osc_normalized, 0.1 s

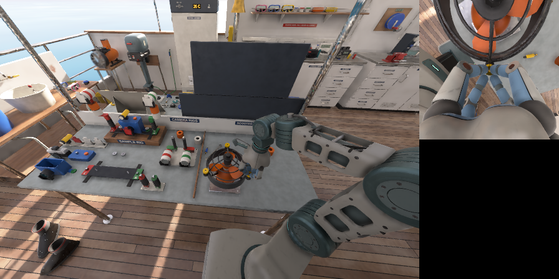R 388 50 188, 0 0 -100, 36 -93 0, 13, tips 0 -16 158, 16 0 157, 0 16 157, -16 0 157. Base. Head 9 45. Camera 20 176 733, 70 11 -71, 16 -99 0

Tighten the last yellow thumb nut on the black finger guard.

[0.000, 0.000, 0.000, 0.000, 0.000, 0.101, 0.84, 0.000, 0.000, 0.000, 0.000, 0.000, 0.000, 0.000, 0.000, 0.000, 0.000, 0.000, 0.000, 0.000, 0.000, 0.000, 0.000, 0.000]
